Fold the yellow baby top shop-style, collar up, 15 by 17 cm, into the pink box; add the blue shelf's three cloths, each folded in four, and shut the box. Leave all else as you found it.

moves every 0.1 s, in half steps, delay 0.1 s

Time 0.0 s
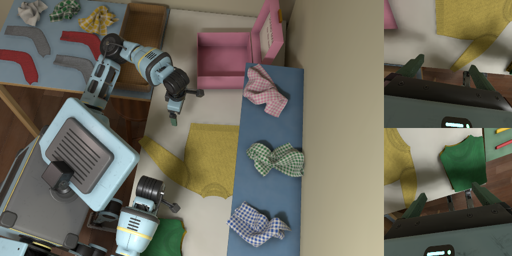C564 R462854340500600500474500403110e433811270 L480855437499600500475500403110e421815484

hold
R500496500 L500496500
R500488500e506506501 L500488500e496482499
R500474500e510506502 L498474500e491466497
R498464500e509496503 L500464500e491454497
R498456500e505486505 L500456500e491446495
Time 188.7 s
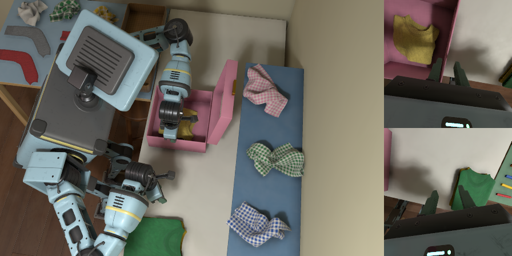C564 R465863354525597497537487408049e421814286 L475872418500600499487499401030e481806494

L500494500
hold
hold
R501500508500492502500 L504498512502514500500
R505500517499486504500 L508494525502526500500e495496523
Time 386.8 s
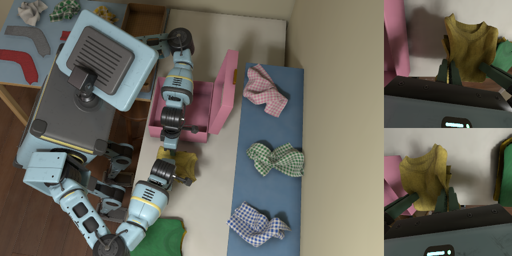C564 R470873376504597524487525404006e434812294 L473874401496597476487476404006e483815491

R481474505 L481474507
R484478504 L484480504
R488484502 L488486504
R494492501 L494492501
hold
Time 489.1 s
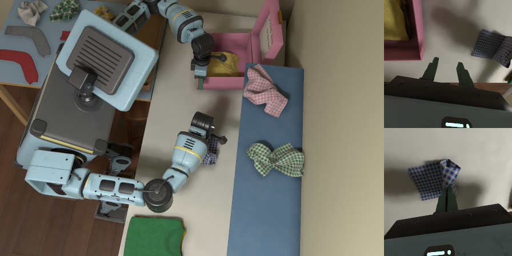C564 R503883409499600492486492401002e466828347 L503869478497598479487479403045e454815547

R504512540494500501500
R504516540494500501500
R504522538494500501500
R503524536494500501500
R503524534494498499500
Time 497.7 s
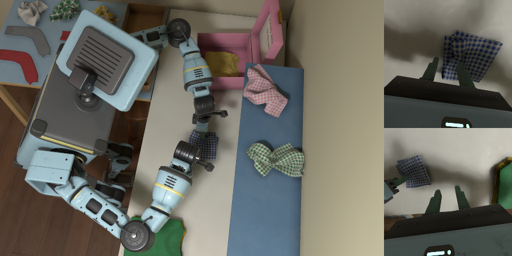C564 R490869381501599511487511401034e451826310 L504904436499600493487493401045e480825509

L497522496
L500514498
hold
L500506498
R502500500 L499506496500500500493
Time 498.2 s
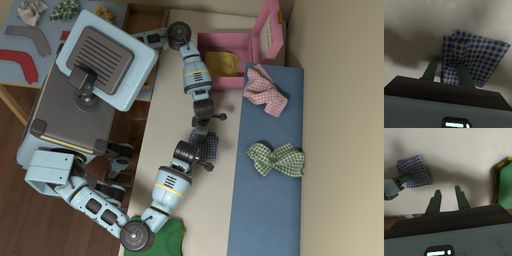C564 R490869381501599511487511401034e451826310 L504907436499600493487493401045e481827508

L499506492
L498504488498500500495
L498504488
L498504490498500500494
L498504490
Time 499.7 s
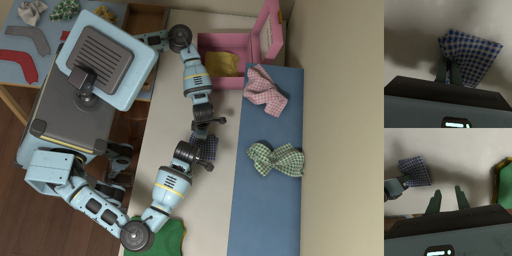C564 R490869381501599510487511401034e451826310 L504907431500600492487492401006e482826504

L498510498500500502500
hold
hold
hold
hold
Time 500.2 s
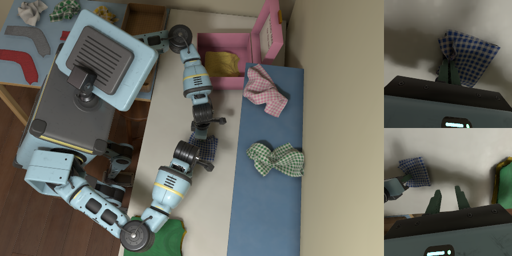C564 R490869381501599511487511401034e451826310 L503906430500600492487492401003e482826504

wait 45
L499512504
hold
hold
L498502502
L498492500
L498482498
L497472496
L499468496
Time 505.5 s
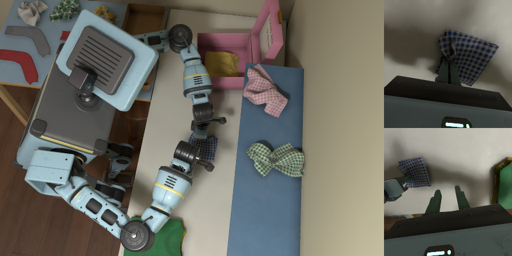C564 R490869381501599511487511401034e451826310 L503905430499600493487493401003e482825504

L499468496
L500474498
L500480498
hold
hold
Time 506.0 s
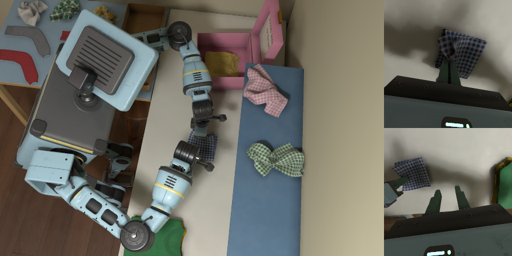C564 R490869381501599511487511401034e451826310 L503897429499600493487493401003e481821504

L500500500
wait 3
L500510500496500501500
L500520500492500501500
L500526502492500501500e498514512
L501526504490500502500e498510510
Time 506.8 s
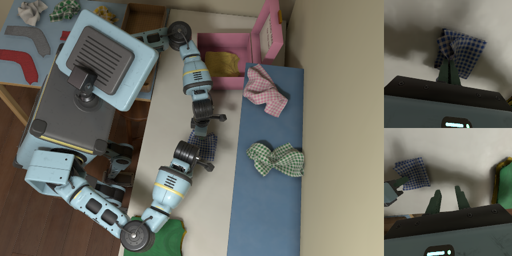C564 R490869381501599511487511401034e451826310 L503899429498599489487489401003e481823505

L501524504490500502500e496514515
L501518504492500501507e495516519
L501512506
L501504508502500500511
L502502510506500499500
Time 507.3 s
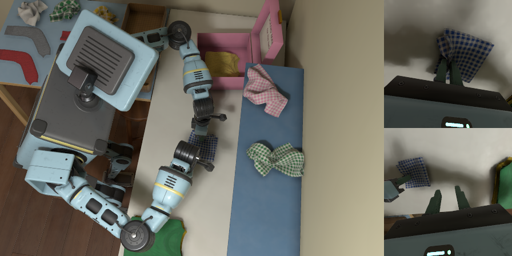C564 R490869381501599511487511401034e451826310 L503904431498599484487484402020e480826509

L502504510506500499510
L502502510506500499500
L502502512506500499510
L502500512506500499500
L502500514506500499500
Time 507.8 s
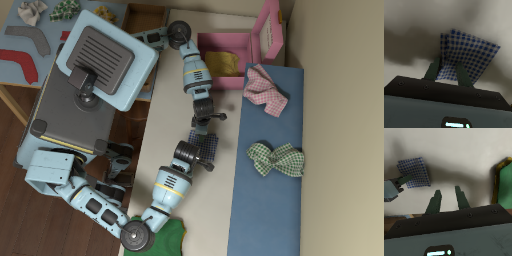C564 R490869381501599511487511401034e451826310 L504905434498599490487490401040e480826508

L504500516506500499500
L505500517506500499500
R500500498 L507500517504500499500
R501498494 L506498515504500499500
R500496490 L503490510
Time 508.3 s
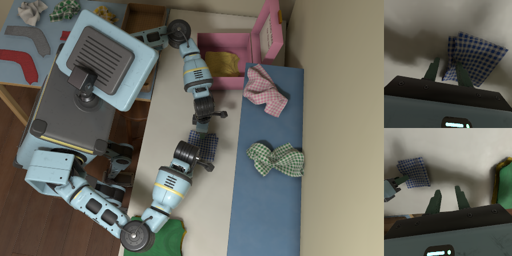C564 R490869381501599511487511401034e451826310 L505905438499600494487494401040e480825509

R502496486 L502480502502500500500
R501494480 L502468500502500500500
R500494476 L500460498e499472496
R500492474 L500462498502500500500e498470498
R502492471 L500470498e499482496
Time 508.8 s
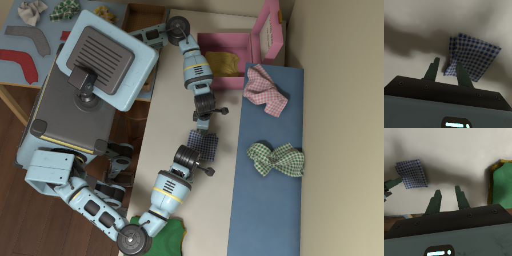C564 R490867375501599511487511401034e448826306 L505896438499600496487496401040e480819510

R503492469 L501482492504500499500
R503492467 L500494484506500499500
R503488467 L497496468506500499500
R501490467 L495498454506500499500
R501492467 L493498442506500499500
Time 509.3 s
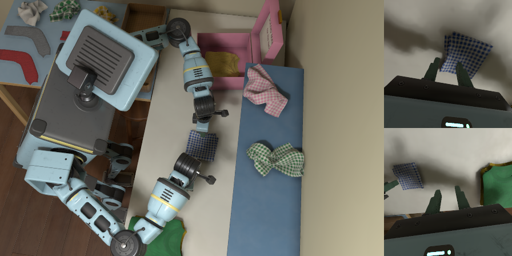C564 R491865368501599511487511401034e445825302 L505894433500600500487500401040e481818505

R503492467 L492498434506500499503
R503490469 L491498431506500499500
R502490471 L492498432506500499500e505494424
R500494476 L490500437506500499500
R501494478 L493498442506500499500
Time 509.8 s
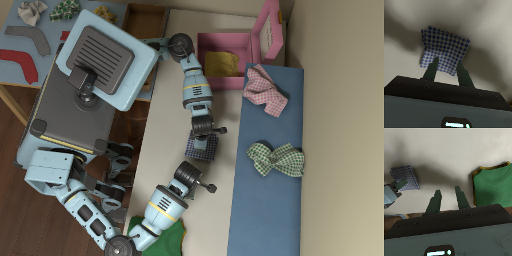C564 R491863359501599511487511401034e441825298 L503893416500600506487506401043e483818486

R501494482 L493500453506500499500
R502496488 L495500464506500497500
R501498494 L497500482
R500500498
hold
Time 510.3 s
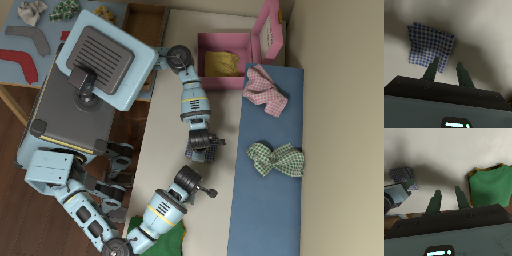C564 R492862356501599511487511401034e439824296 L502893406501599510487510401043e483819473

hold
L500510502500502500500
L499524504502504500497
L495536507
L495540507502504500500
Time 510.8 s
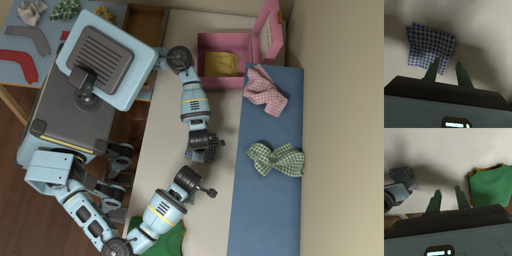C564 R491862356501599511487511401034e439824296 L501898407502599511485511402040e483821473

L495540509
L495538507500504500496e500512502
L495534507
L497526505502504500500
L498514502
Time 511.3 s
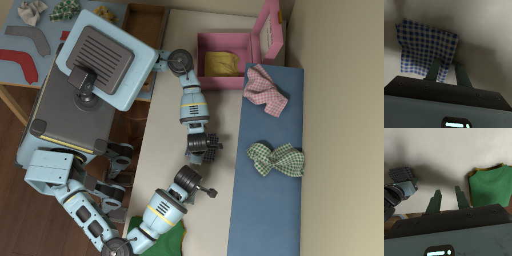C564 R491862356501599511487511401034e439824296 L500907409502599512482512402036e483825473

hold
L501504504
L501504506500500500493
L501504506
L501504508500500500494
L501504508
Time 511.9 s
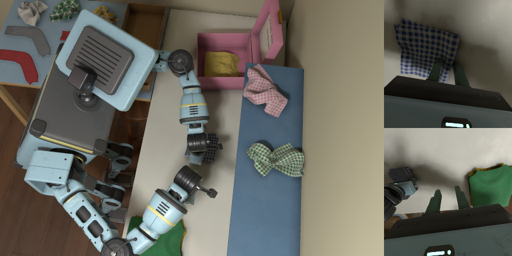C564 R491862356501599511487511401034e439824296 L500907409502599511481512402025e483825474

L501504508502500500495
L501502508
L502502510502500500495
L503502510
L503502508500500500496
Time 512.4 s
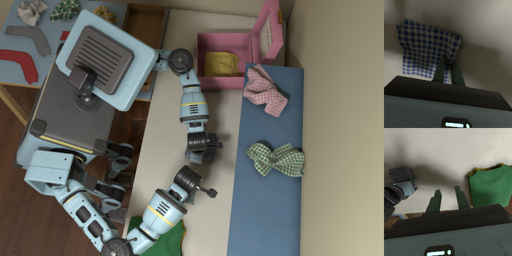C564 R491862356501599511487511401034e439824296 L500907411502599511481512402016e483825475

L503502506
L501502506502498500497
L501502506
L501502506500500500500
L501502506500500500495
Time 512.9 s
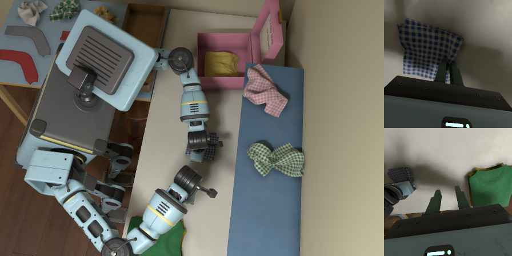C564 R491862356501599511487511401034e439824296 L500907412502599512482512402011e484825477

L501502504500500500495
hold
hold
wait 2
L500486502
L501470506498500500500
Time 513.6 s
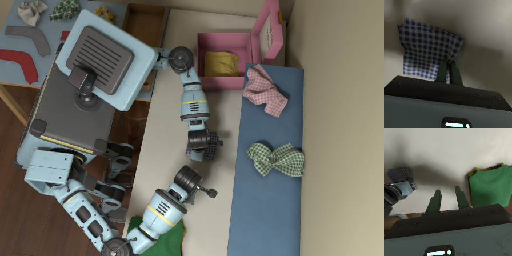C564 R491862356501599511487511401034e439824296 L500907413502599512482512402009e484825477

L501458508
L502452512496500501500
L500450512e498466525
L502450514496500503500e497466523
Re500494500 L502454516
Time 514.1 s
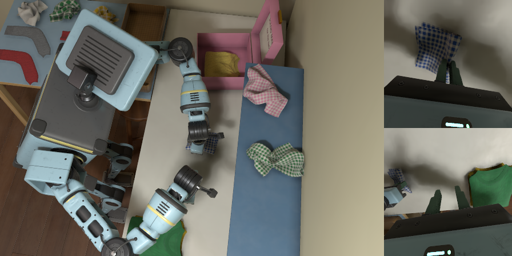C564 R491862356501599511487511401034e439824296 L501894416502600508482509402009e483817483

L503456522498498500500
L504456524496496501500
L506458527496496501500
L507456529496496501500
L507458531
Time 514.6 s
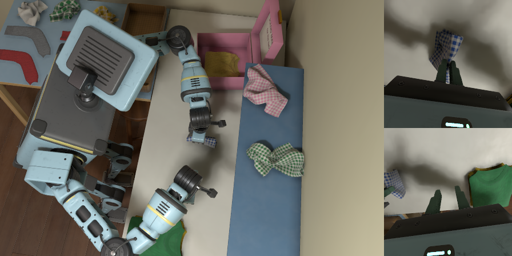C564 R491862356501599511487511401034e439824296 L502883422501600506484506401009e482812491

L507458531498496500500
L507458531496496501500
L507456533
L509454533498498502500e486472530
L509452533498496502500e486470526
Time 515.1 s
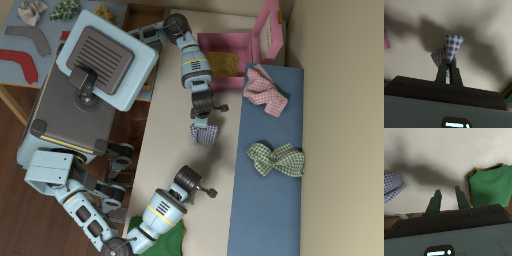C564 R491862356501599511487511401034e439824296 L504872431501600503487503401009e480808501

L509450533498496500500e486480530
L509450535e486484530
L511452535500498500500
L511456531498496500500
L508460527
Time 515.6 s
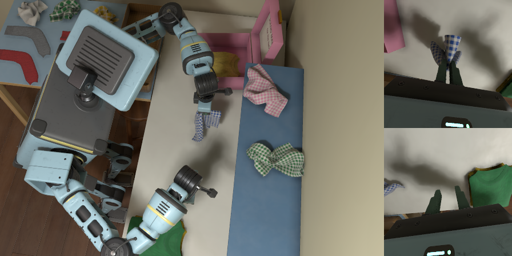C564 R491862356501599511487511401034e439823296 L507857441500600501490501400009e475801510

L506468523498498500500
L505476517498498500500
L503488510
L500496502
hold
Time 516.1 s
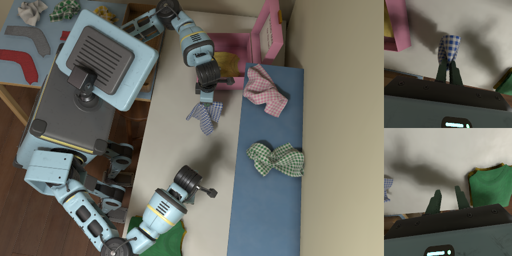C564 R491862356501599511487511401034e439823296 L508852445500600500491500400009e474800513

hold
L500500500
hold
hold
hold
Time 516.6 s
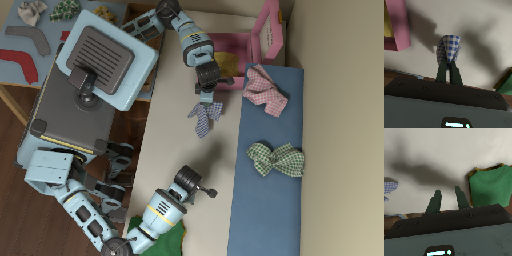C564 R491862356501599511487511401034e439823296 L508852445500600500491500400009e474800513

hold
hold
hold
hold
hold
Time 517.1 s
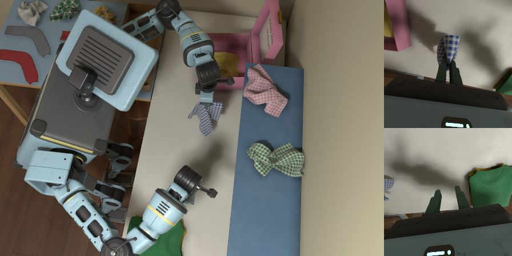C564 R491862356501599511487511401034e439823296 L508852445500600500491500400009e474800513

hold
hold
hold
hold
hold
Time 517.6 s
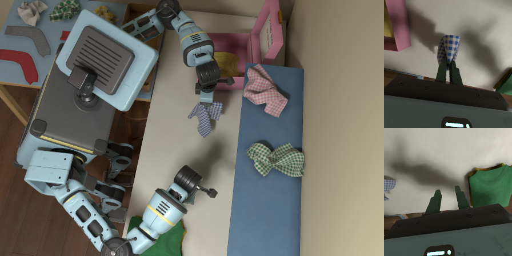C564 R491862356501599511487511401034e439823296 L508852445500600500491500400009e474800513

hold
hold
hold
hold
hold
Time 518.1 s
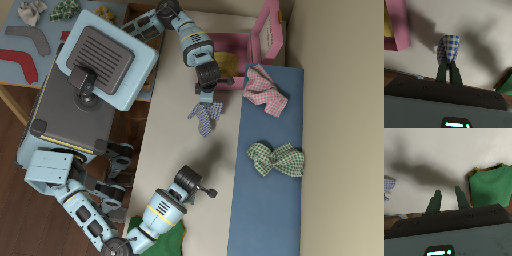C564 R491862356501599511487511401034e439823296 L508852445500600500491500400009e474800513

hold
hold
hold
hold
hold
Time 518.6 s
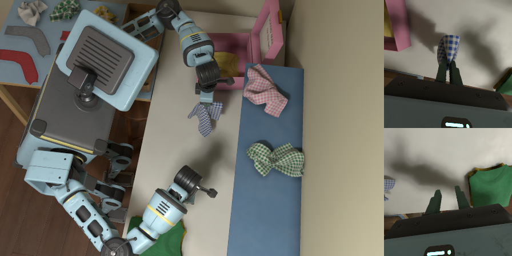C564 R491862356501599511487511401034e439823296 L508852445500600500491500400009e474800513

hold
hold
hold
hold
hold
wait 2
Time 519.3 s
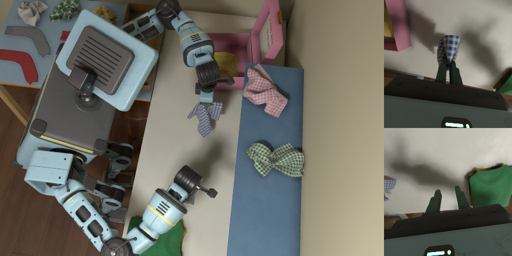C564 R491862356501599511487511401034e439823296 L508852445500600500491500400009e474800513

hold
hold
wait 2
R502500510504490489500 L499496496500488500500
R503498522507480481503 L499492494500478500500
R502498528509478476500 L499488492500474500500
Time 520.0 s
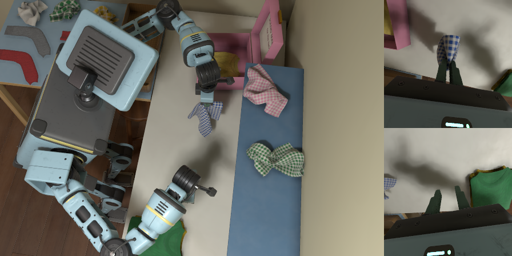C564 R492862358507599513495514401034e437824295 L508851444500600500499500400009e474799512

R501500530510478476504 L498486490500474500500
R501500534510478476500 L500484490500474500500e498482486
R502498538510476476506 L498484488500474498500
R500498540510476476500 L498484486500474498500
R500498542510478476500 L498482486500474500500
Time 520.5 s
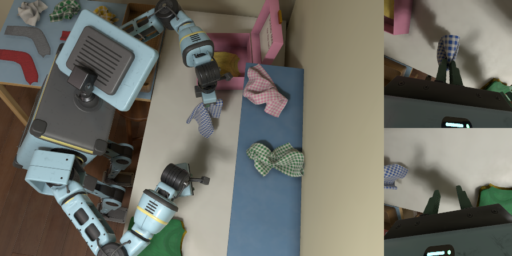C564 R492861368525593526520521404040e435828293 L508847441500600500524500403009e473795509

R501498544510478476500 L498480486498474500500
R499498547509478476500 L498482486498474500500
R499496547509478476500 L498482486500474500500
R497496547510476476504 L498480486500474500500
R497498547510476476500e498510500 L498480484500474500500
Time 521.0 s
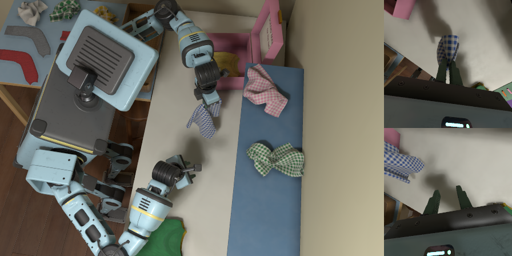C564 R492861380538583541544522413044e434832293 L507842437500600500547500412009e473792506

R497498547511478478500 L498480484500476500500
R497496547511478478500 L498480486500476498500
R499496545510476476500 L498482488500474498500
R498496543509476476500 L498482486500474500500e494482485
R496496541509478476504 L498484486498474500500e494482485
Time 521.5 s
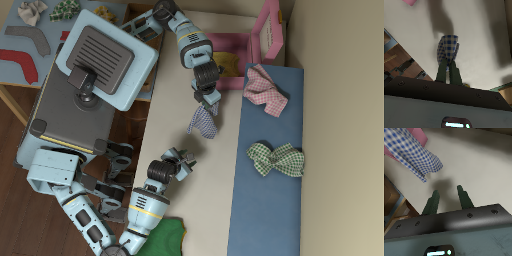C564 R491860393543570556566517427044e435836294 L507837433500600500566500425009e472788502

R496496539510478476500 L498484488498474500500
R498496537510478476500 L498486490500474500500
R499496533510476476500 L499488492500474500500
R496496529510476476500 L499488492500476500500
R497496523510478476500 L499490492500476500500
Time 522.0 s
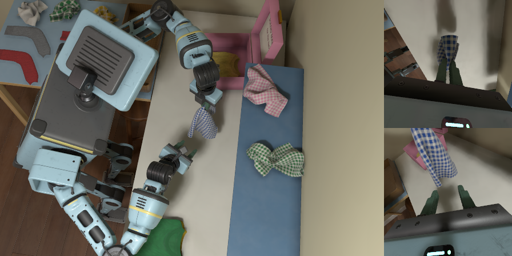C564 R490859401544556570582508443048e435841294 L507833431500600500581500442009e471786499

R497496519509480478500 L499492494500476498500
R498498510504488487503 L500496498500484498500
R498498502501496496500
R500500500
hold
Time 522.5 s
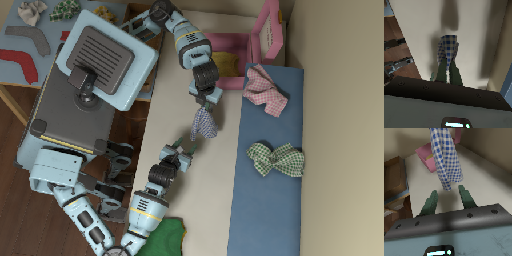C564 R490858405541547578588500453051e433844294 L506832430500600500589500454009e471784498

hold
hold
hold
hold
hold
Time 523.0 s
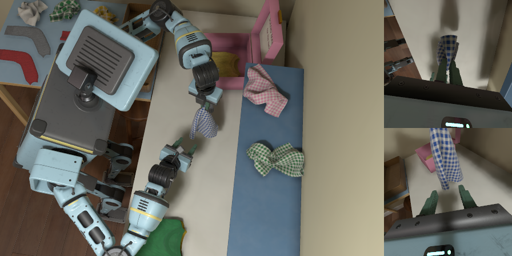C564 R490858405542547578588500453051e433844294 L506832430500600500588499453009e471784498

hold
hold
hold
hold
hold
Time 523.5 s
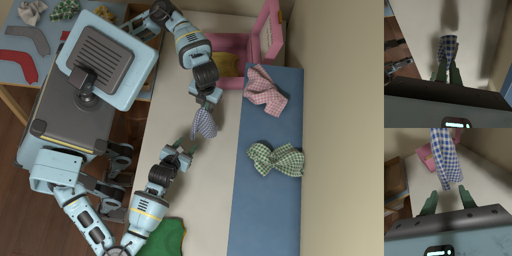C564 R490858405542547578588500453051e433844294 L506832430500600500588499453009e471784498

hold
hold
hold
hold
hold
hold
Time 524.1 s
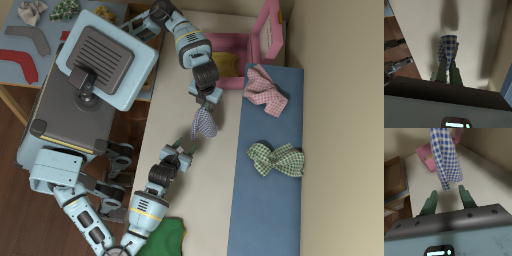C564 R490858405542547578588500453051e433844294 L506832430500600500588499453009e471784498

hold
hold
R493500481492496503497 L491504495500514502500
R486502462485492506500 L480506491500526502500
R479500444481490509496e474462474 L472508488500532500500e498498502
R476500437481490509496e465464471 L468508487500534500500
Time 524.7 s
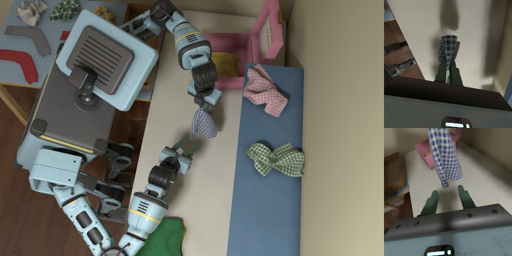C564 R488858399537554576590499456046e430839290 L504833428500600500582500443009e471784498

R475498431481490507500 L463508485500534500500
R475498431481490507500 L461510484500532500500
R475498431481490509500 L459512482500532500500
R478500435481490509496 L457510480500532502500
R481500442481490509500 L455510481500532502500
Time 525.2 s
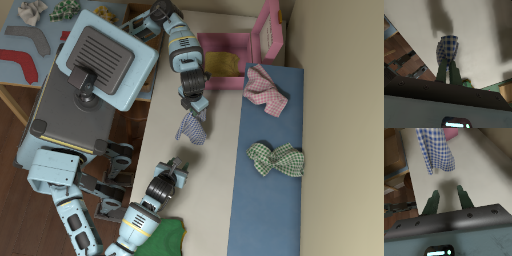C564 R481858381526569568594499465039e419833284 L493835424500600499561499420009e471785498

R483502452479490509500 L455512481500532500500
R486506462477492508500 L455514483500532500500
R491510469477492506500 L455514483502532500500e500498488
R492514473477492506500e511484504 L457514482500532502500e502498486
R492518473475492506500 L459516482500532502500
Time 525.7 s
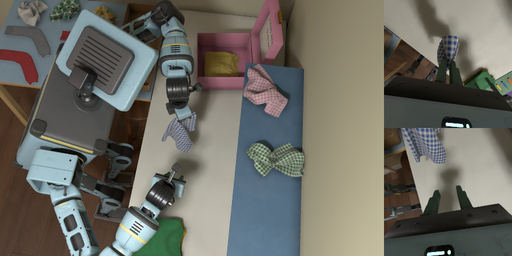C564 R478859369516582555596500473040e419830284 L481838419500600500534500406009e472785495

R494520473474494504500 L465516485500532500500
R492524475475494506497 L468516487500532500500
R492522477475492506500 L472516488500532500500
R495522479477492506500 L478518489500532502500
R495522481477494506500 L485518492500532502500
